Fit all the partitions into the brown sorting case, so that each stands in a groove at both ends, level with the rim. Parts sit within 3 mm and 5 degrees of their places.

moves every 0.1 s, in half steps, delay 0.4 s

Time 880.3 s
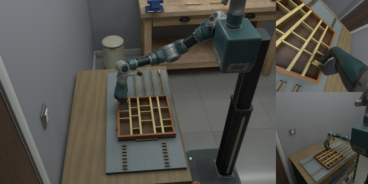C541 R472810583494596528496528404001t514538624i524553626m506554625r490542556l478542551e546755627

R504502493497500495500
R501502498493498489500
R502502501485490489500
R503502503477484491500
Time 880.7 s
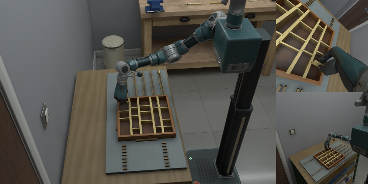C541 R472813583496597524492524403001t514538624i524553626m506554625r490542556l478542551e547756627

R501504512468488496500
R500506516462496497500
R501504512473500500500
R502500501490500500500
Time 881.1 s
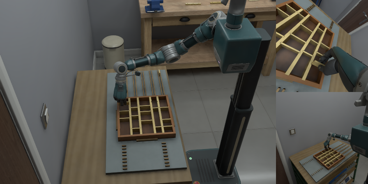C541 R472813582502599516498516401001t514538624i524553626m506555625r490542556l478542551e545755625

hold
R501498498
R502500500
R502512500
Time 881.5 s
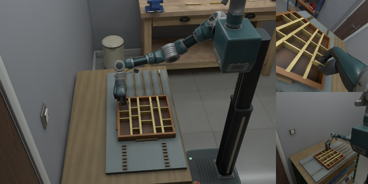C541 R472814584503600494502494400001t514538624i524553626m506554625r490542556l478542551e545754626

R504526499
R504530499t503516495i498489496r500501499
R504526499
R502514500
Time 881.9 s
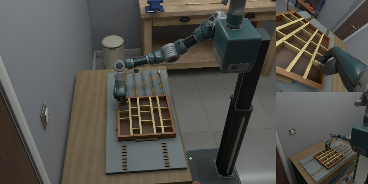C541 R472814584503600494502494400001t514538624i524553626m506554625r490542556l478542551e544754625

hold
hold
Rt501512496i497492497m500494498
R504498499t500504499i499497499m500498499
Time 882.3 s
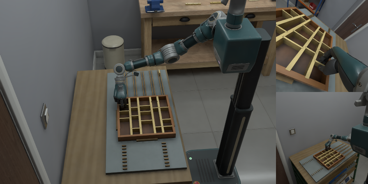C541 R472821584503600494502494400001t515538624i525553626m506554625r490543556l478542551e544754623

Rt500499500i500501500m500501500
Rt500499500
Rt500498500i500502500m500502500
Rt500498500i500502500m500502500
Rt500494500i501509501m500506500r500499502l500499501
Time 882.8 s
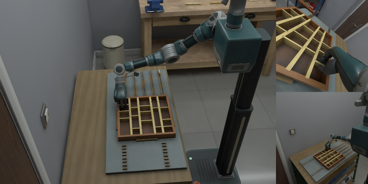C541 R472820584503600494502494400002t515537625i525554626m506555625r490543555l478542551e543754623

Rt500492500i499511499m500509500
R503496497t501494500i499509499m500507500r500499505l500499504
Ri499503499r500499504l501497505
R504496499r500499507l501498506
hold
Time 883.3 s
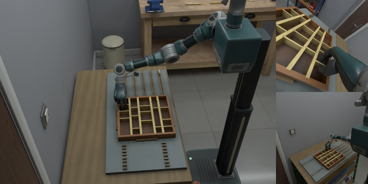C541 R472821584503600494502494400013t514533625i525560627m506560625r490542556l478542551e544754623

Rr500499504l500501503
Rr500500502l500500502
R504484499
R507460504500502500500
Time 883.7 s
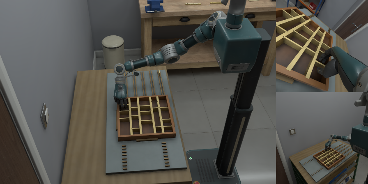C541 R472820584503600494502494400022t515528625i524565626m506566625r490541563l479539557e544754623

R521452526500514500500
R544466559502530500500
R562482583502544501500
R572492598500550502500
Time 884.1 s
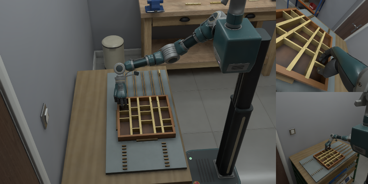C541 R472818584503600494502494400022t515528625i524565626m506566625r490540566l478539559e544754624

R575498603500554500500
R576500605502556500500
R576500605502556500500
R576500605502554500500
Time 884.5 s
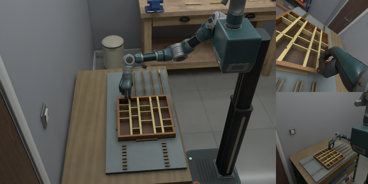C541 R481811598501600495478496403022t515528625i524565626m506566625r490540566l478539559e559762639

R576500605504554499500e620490542
R576500605503554497500e616488529
R575500603501554498500e612484517
R575500603502554500500e606484504
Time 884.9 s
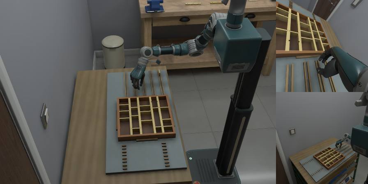C541 R498811621499600496440496420022t515528625i524565626m506566625r490540566l478539559e587766657

R575500603504554499500e599486492
R575502603503554497500e588490482
R569508594501550498500
R550522568501536498500
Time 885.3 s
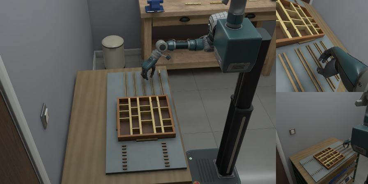C541 R513811644499600498413498450022t515528625i524565626m506566625r490540566l478539559e612763664

R531530540501522498500
R513520517501510498500
hold
R500502498
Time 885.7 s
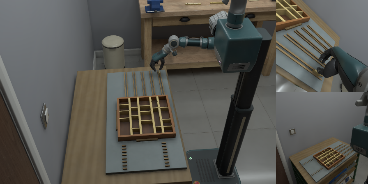C541 R528812665499600499401499486022t515528625i524565626m506566625r490540566l478539559e632761660

hold
hold
hold
hold
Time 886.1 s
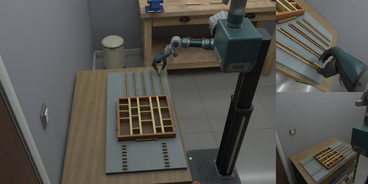C541 R531815669500600500400500493022t515528625i524565626m506566625r490540566l478539559e636761658

hold
hold
hold
R497500497
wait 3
R498520499500502500500t500505500i500495500m500496500
R496538499500504502500t500506500i500494500m500495500
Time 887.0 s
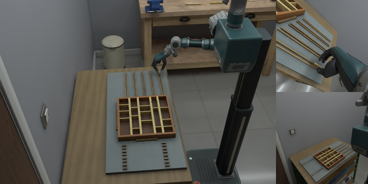C541 R531816669500600500400500492022t515528625i524565626m506566625r490540566l478539559e635762658

R497532497i499493500m500495500
R500516498t500505500i499493500m500495500
R501506498t500505500i500493500m500495500
R501502498t500505500i500493500m500495500
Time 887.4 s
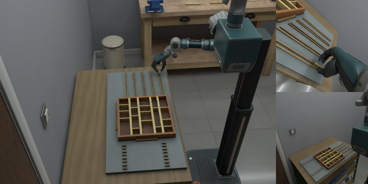C541 R530819669500600500400500493018t515530625i524563626m506564625r490540566l478539559e634762657

Rt500505500i500495499m500495500
Rt500500499i499498499m500495500
Rt500504499i499495499m500499500
Rt501511496i499493498m500498498r500500499l500500499
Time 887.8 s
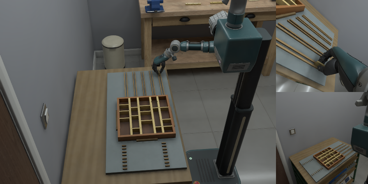C541 R530822669499600500400499494005t515536625i524555626m506557625r490540566l478539559e634764656

Rt501518494i498490497m500496497r500500497l501500497
Rt502521493i497489496m499493496
R501496498r500500497l501501497
R501476498t502519493i497488495r500500497l501501497
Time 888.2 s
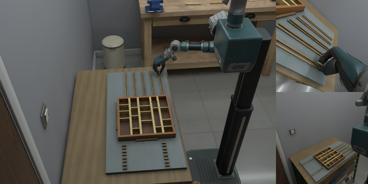C541 R530822669499600500400499494003t515536625i524553626m506554626r490540566l478539559e634764656

R499452494500498500500m500492496
R495432472501486498500r500500497l500500498
R493428446503474495500
R488454419506460492500t503519493i496491497r499500497l500500498
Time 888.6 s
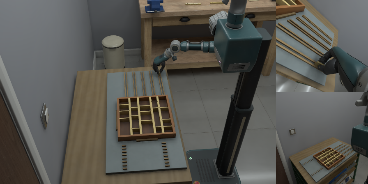C541 R530821669500600500400500494001t515538625i524553626m506555625r490540562l479539556e634764656

R485484399508450490500e456492532
R483498389508446490500e444500524
R482500387508446492500t504519493i497490496r500501499l500501499e435502520
R484498388509446494500e430504516
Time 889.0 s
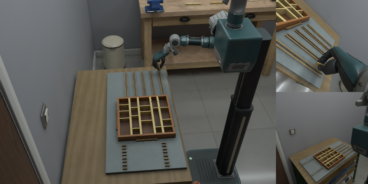C541 R529808661502600502402502481001t514537625i525551626m507555625r491540559l479540554e634760661

R486498388509446494500e423510505
R486500388509446496500r500501499l500501499e418516492
R484500388512446497500e417520480
R486500388510446498500e416522469
